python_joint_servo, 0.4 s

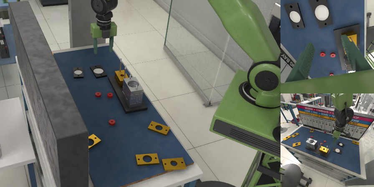R joints 1 44 114 2 23 38, 785 -12 162, -1 2 -100, -66 -75 0, 63. Torso joints 813. Base. Camera 83 1128 973, 31 -72 -62, -88 -46 9
arm.servo_j([0.021, 0.759, 1.989, 0.037, 0.404, 0.666])
arm.gripper.move(0.063)
torso.move(0.813)
base.move(0.000, 0.000, 0.000)

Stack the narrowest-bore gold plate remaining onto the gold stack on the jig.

arm.servo_j([0.020, 0.852, 1.740, 0.038, 0.566, 0.674])
